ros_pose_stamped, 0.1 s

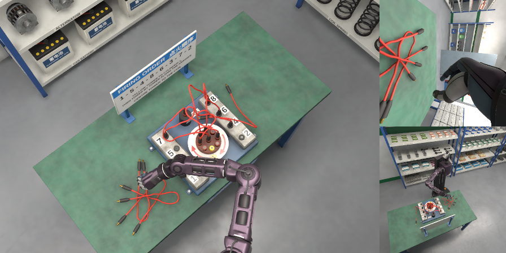R 534 -263 149, 72 5 -69, -6 100 1, 15, tips 13 20 104, 13 59 105, 5 37 63, -8 34 55, -18 33 51. Base. Camera 152 -19 1744, 21 -31 -93, -82 -57 1
pose: {position: {x: 0.5336, y: -0.2630, z: 0.1492}, orientation: {x: -0.023, y: 0.919, z: 0.016, w: 0.392}}
gripper: {position: 0.0146}
thumb: {thumb_x: 0.0126, thumb_y: 0.0203, thumb_z: 0.1042}
index: {index_x: 0.0126, index_y: 0.0585, index_z: 0.1051}
middle: {middle_x: 0.0054, middle_y: 0.0365, middle_z: 0.0625}
ring: {ring_x: -0.0085, ring_y: 0.0339, ring_z: 0.0552}
little: {little_x: -0.0182, little_y: 0.0327, little_z: 0.0506}
base: {forward: 0.0000, left: 0.0000, turn_left: 0.000}

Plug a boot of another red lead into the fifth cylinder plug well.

pose: {position: {x: 0.5568, y: -0.2305, z: 0.0946}, orientation: {x: -0.077, y: 0.916, z: 0.035, w: 0.391}}
gripper: {position: 0.0147}
thumb: {thumb_x: 0.0127, thumb_y: 0.0201, thumb_z: 0.1043}
index: {index_x: 0.0125, index_y: 0.0587, index_z: 0.1050}
middle: {middle_x: 0.0051, middle_y: 0.0364, middle_z: 0.0620}
little: {little_x: -0.0175, little_y: 0.0331, little_z: 0.0512}
base: {forward: 0.0002, left: -0.0002, turn_left: 0.000}
